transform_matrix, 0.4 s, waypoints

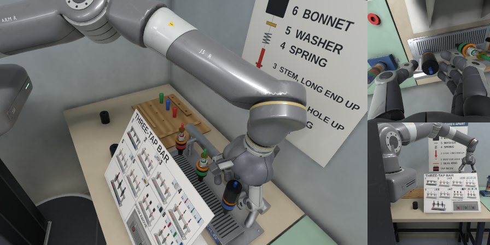R 708 -315 218, -1 9 -100, -9 99 9, 52, tips 0 -39 176, 30 36 178, 0 36 178, -30 36 178. Camera 473 -584 703, 22 73 -65, 97 -24 6
matrix: -0.996 -0.087 -0.008 0.708 -0.088 0.992 0.085 -0.315 0.001 0.086 -0.996 0.218; gripper: 0.052; thumb: 0.000 -0.039 0.176; index: 0.030 0.036 0.178; middle: 0.000 0.036 0.178; ring: -0.030 0.036 0.178

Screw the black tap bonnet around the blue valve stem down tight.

matrix: -0.592 -0.804 -0.063 0.710 -0.806 0.590 0.049 -0.313 -0.002 0.080 -0.997 0.217; index: 0.030 0.037 0.178; middle: 0.000 0.037 0.178
